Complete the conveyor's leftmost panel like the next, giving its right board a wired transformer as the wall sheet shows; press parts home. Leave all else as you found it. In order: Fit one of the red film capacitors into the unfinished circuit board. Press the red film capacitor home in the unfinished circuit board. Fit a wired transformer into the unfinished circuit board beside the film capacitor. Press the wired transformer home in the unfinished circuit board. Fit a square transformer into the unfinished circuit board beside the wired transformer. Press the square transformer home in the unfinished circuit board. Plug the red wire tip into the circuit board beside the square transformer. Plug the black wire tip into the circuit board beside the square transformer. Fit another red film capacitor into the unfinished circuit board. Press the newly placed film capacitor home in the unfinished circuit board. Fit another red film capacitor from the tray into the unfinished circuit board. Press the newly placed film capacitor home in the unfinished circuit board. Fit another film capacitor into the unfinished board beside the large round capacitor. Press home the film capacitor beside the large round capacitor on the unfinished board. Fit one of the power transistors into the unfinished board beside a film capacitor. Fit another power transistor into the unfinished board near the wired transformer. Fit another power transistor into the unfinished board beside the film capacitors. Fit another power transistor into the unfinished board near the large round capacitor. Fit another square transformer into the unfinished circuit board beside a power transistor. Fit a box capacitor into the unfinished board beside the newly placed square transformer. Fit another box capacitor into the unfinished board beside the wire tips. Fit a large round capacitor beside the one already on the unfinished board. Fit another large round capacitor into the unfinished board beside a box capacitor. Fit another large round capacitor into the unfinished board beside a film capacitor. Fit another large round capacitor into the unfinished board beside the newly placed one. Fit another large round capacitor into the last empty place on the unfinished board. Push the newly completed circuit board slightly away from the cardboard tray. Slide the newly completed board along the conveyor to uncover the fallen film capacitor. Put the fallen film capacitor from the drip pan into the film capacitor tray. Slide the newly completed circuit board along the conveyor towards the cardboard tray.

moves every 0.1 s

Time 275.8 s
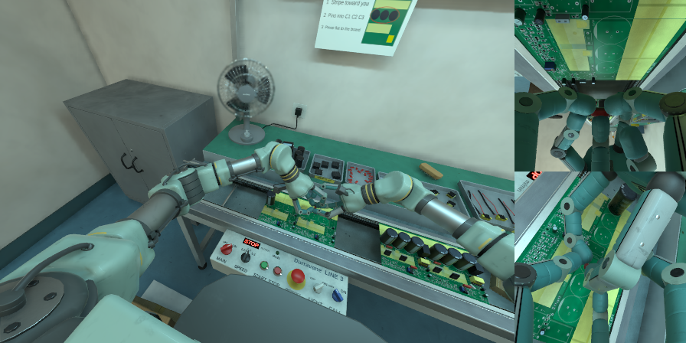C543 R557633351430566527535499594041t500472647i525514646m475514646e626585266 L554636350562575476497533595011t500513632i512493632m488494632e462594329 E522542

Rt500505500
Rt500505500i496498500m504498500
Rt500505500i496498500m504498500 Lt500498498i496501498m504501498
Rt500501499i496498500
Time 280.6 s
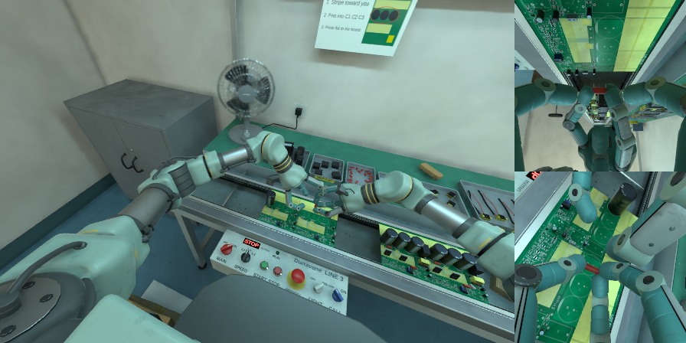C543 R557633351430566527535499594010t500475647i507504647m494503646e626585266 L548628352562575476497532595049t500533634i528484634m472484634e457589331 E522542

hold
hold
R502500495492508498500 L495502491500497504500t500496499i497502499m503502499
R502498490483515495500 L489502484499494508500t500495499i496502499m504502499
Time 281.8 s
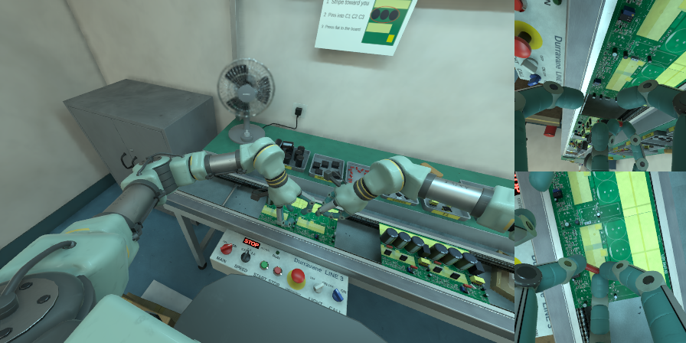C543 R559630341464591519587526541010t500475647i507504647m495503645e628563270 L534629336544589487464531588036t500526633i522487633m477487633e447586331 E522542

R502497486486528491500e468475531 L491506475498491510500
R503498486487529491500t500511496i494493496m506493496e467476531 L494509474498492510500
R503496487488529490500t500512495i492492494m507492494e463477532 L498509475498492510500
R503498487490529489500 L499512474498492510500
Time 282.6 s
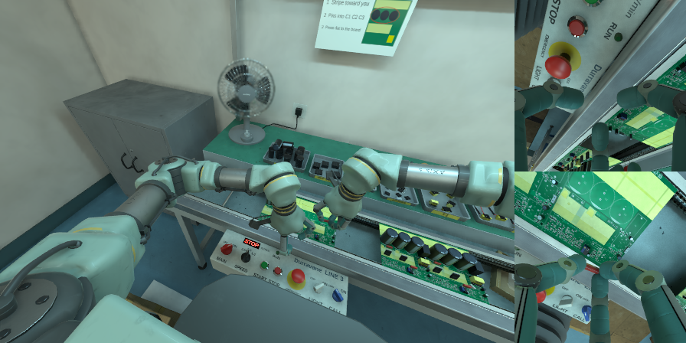C543 R561630332500600509595502468010t500475647i507504647m494503646e620550278 L531636318524597491439522576036t500526633i522487633m477487633e455587332 E522542

R503529493498515494500t500510496i496495497m504494497 L501512475499492509500
R502538497t500509496 L501512476499492509500
R502537498 L500510479499493508500
R501527499t500510496i496494497 L501508483500495506500
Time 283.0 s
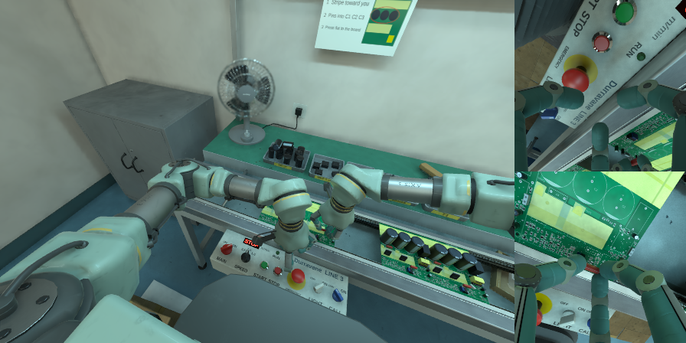C543 R562642331505600507591499459011t500475646i507504647m494503646e616557281 L530640310515599492430516570036t500526633i522487633m477487633e462589331 E522542

R501515499 L501505490500497503500
hold
hold
hold
hold
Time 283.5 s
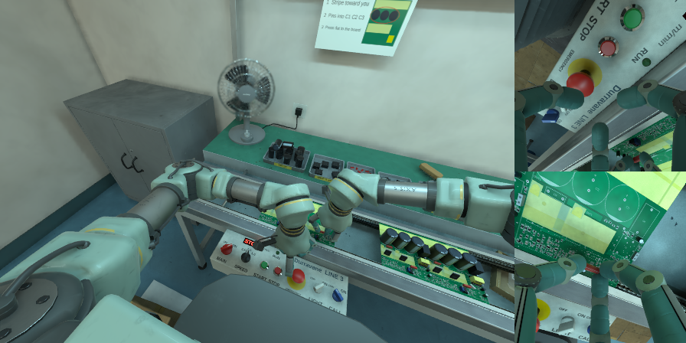C543 R562644331505600507591499459011t500475646i508504647m494503646e615559281 L530640308513599493429515569036t500526633i522487633m477487633e464590331 E522542

hold
hold
hold
R502501498
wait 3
R502505499501501499500
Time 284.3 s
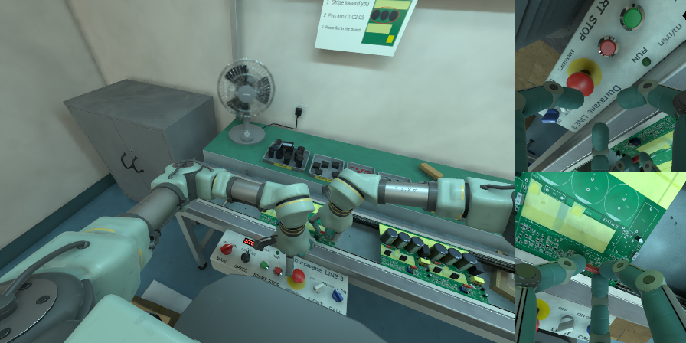C543 R562644331505600507591499459011t500475646i508504647m494503646e616559281 L530640308513599493429515569036t500526633i522487633m477487633e464590331 E522542

R502508500503501498500
R502511500504502497500
R502511500504502497500
R503509499
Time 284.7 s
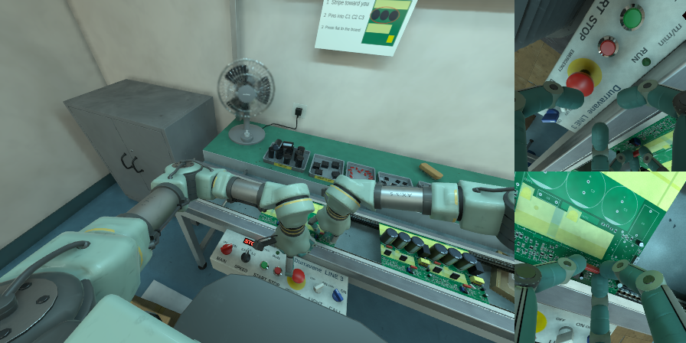C543 R562648332508599512590498457011t500475646i508504647m494503646e615561282 L530640308513599493429515569036t500526633i522487633m477487633e464590331 E522542

R503506499
R502504499
R502503499
hold
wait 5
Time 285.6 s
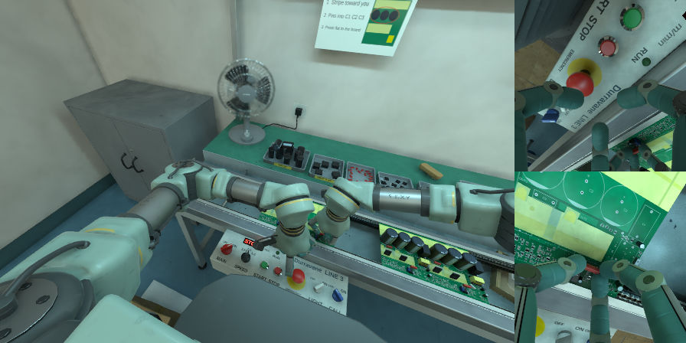C543 R562649332509599512590497457011t500475646i508504647m494503646e615562282 L530640308513599493429515569036t500526633i522487633m477487633e464590331 E522542

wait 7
R502502499
hold
hold
hold
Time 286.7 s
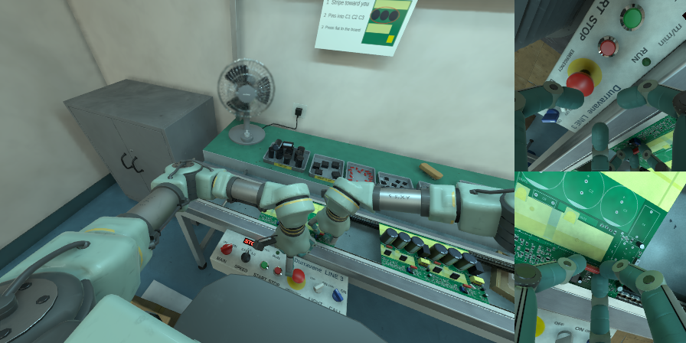C543 R562649332508599512590497457011t500475646i508504647m494503646e615562282 L530640308513599493429515569036t500526633i522487633m477487633e464590331 E522542

R501500498502500500500
R501499498
R501499498502500499500
R502500499
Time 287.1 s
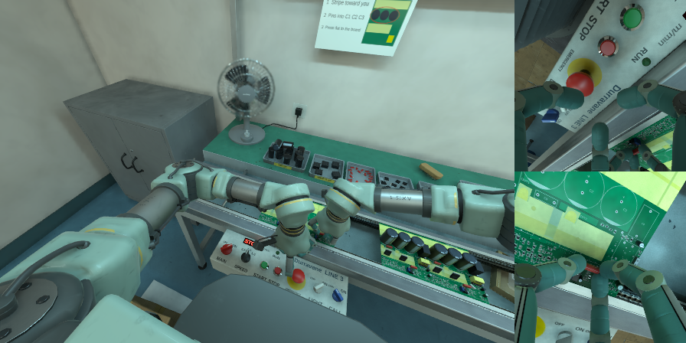C543 R562648331509599514590498456011t500475646i508504647m494503646e615561282 L530640308513599493429515569036t500526633i522487633m477487633e464590331 E522542

R501502499
R502503499
hold
R502503499
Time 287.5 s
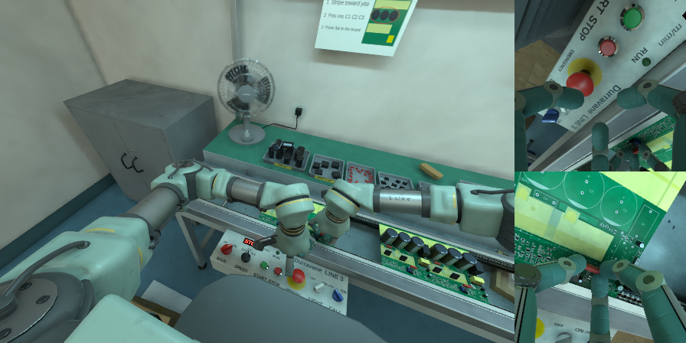C543 R562648331509599514590498456011t500475646i508504647m494503646e615561282 L530640308513599493429515569036t500526633i522487633m477487633e464590331 E522542

hold
hold
hold
R501502499
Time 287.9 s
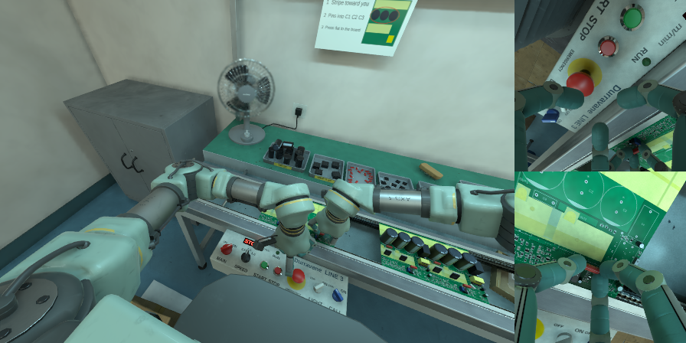C543 R562649332509599514590498456011t500475646i508504647m494503646e615561282 L530640308513599493429515569036t500526633i522487633m477487633e464590331 E522542

hold
R501502498
Rt500511496i495494496
R502501498i493493496m506493496
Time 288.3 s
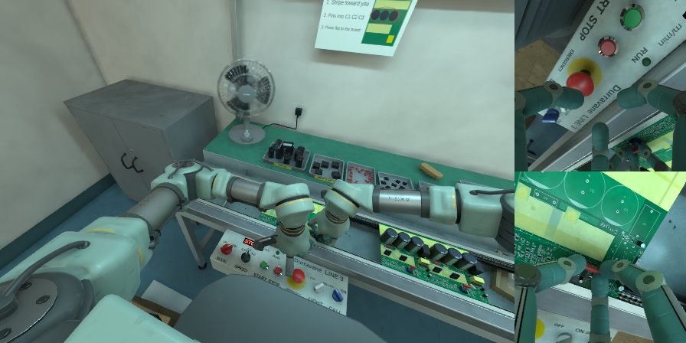C543 R562649331509599514590498456011t500475646i508504647m494503646e615562282 L530640308513599493429515569036t500526633i522487633m477487633e464590331 E522542

R503501499t500510497i495494497m504494497
Rt500509497
hold
R502501500t500510496
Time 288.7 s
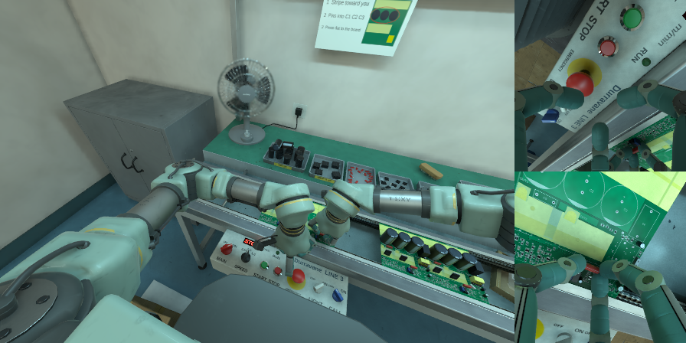C543 R562649331509599514590498457011t500475647i508504647m494503646e615562282 L530640308513599493429515569036t500526633i522487633m477487633e464590331 E522542

R501501499
R501502499
hold
hold
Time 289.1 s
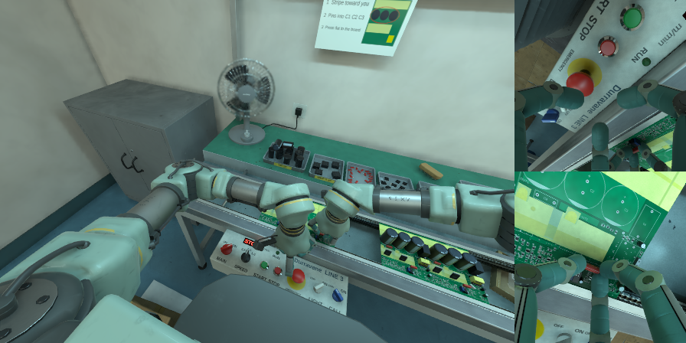C543 R562649331509599514590498456011t500475646i508504647m494503646e615562282 L530640308513599493429515569036t500526633i522487633m477487633e464590331 E522542

L502502499
hold
hold
Rt500508497i496496497m503496497
Rt500503499i499498499m501499499
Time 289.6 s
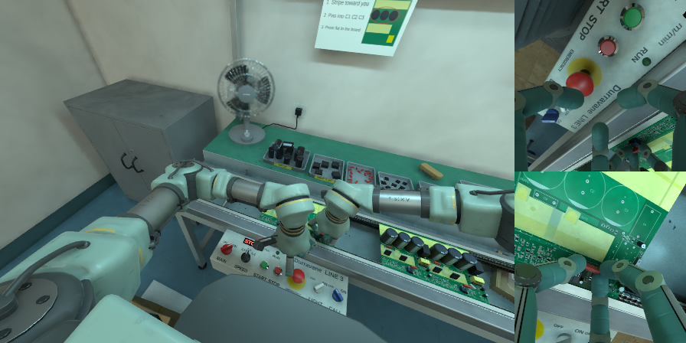C543 R562649332509599514590498456011t500475646i508504647m494503646e615562282 L530640308513599493429515569036t500526633i522487633m477487633e464590331 E522542

Rt500499500i501500500m499500500
Rt500498500i502501500m498501500
Rt500497500i503501500m497501500
Rt500496500i504502500m496502500
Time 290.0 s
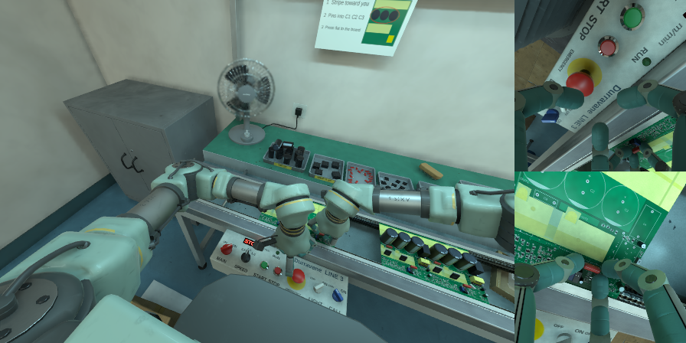C543 R562649332509599514590498456016t500472647i510505647m492504646e615562282 L530640308513599493429515569036t500526633i522487633m477487633e464590331 E522542

Rt500489500i516509499m483510500
Rt500493500i515509499
Rt500497500
Rt500503500i506504500m490506501
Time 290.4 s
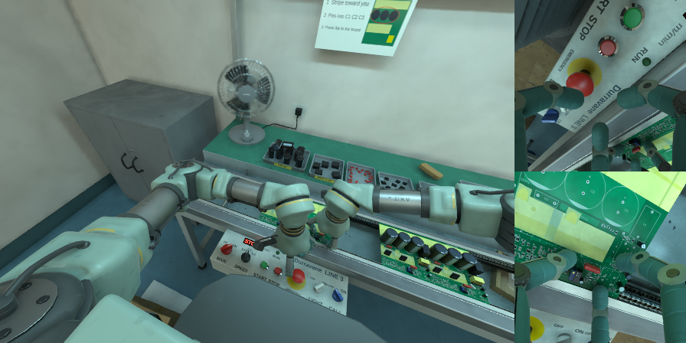C543 R562649332509599514590498456042t500465647i524513646m478512645e615562282 L530640308513599493429515569036t500526633i522487633m477487633e464590331 E522542

Rt500506500m492505501
hold
Rm494504502
Rm494503502
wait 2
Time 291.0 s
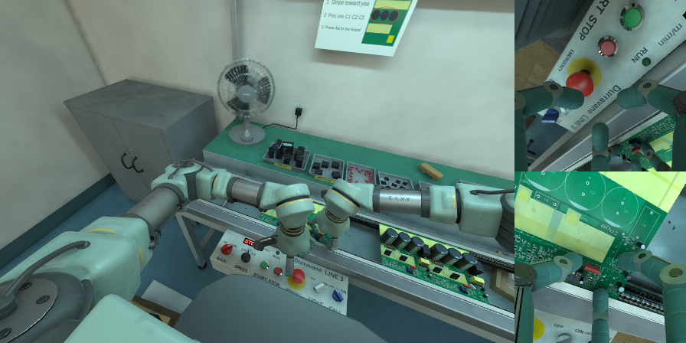C543 R562649332509599514590498456042t500471647i525514647m475514645e615561282 L530640308513599493429515569036t500526633i522487633m477487633e464590331 E522542

R502498498m494503503
R502495498t500504500i496498500m498501502
R501492498500502501500t500505500m502499501
R501493499499504502500t500505500i496498500m506497499
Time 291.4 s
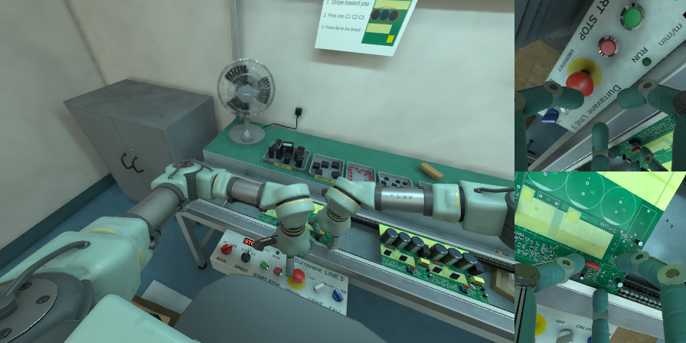C543 R562646331509599514589498455038t500474647i522513647m474515647e615560282 L530640308513599493429515569036t500526633i522487633m477487633e464590331 E522542

R500495500497509503500t500505500i496498500m506496499
R500498501495513505500t500505500i496498500m505497499
R498500500495516506500t500505500i496498500m504497500
R499501500494516506500t500505500i496497500m504498500
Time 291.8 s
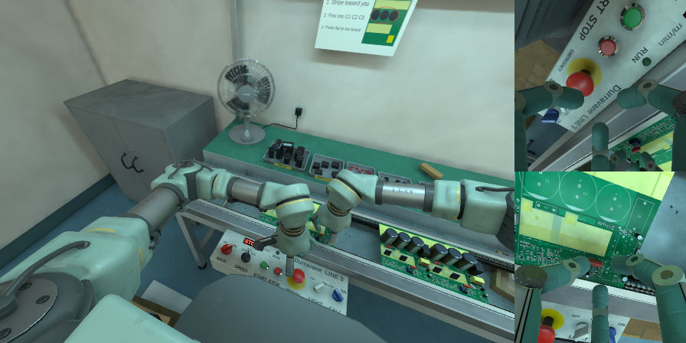C543 R561645332504600507581500441027t500480647i518511647m480512647e615561281 L530640308513599492429515569036t500526633i522487633m477487633e464590331 E522542

R499501500494516505500t500505500i496497500m504498500
R499501500494515504500t500505500i496497500m504497500
R499502500496511503500t500505500i495498500m504497500
R500502499t500505500i495498500m504497500
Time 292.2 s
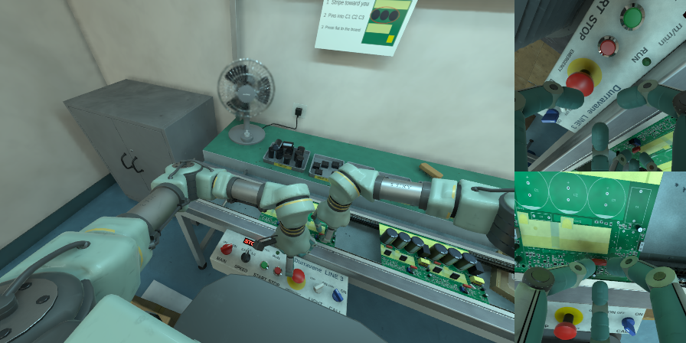C543 R560645332500600500570500428016t500486647i514508647m484509647e614563282 L530640308513599493429515569036t500526633i522487633m477487633e464590331 E522542

Rt500505500i495498500m505498500
Rt500505500i495497500m505498500
Rt500505500i495497500m505498500
R502501499t500505500i495497500m505497500
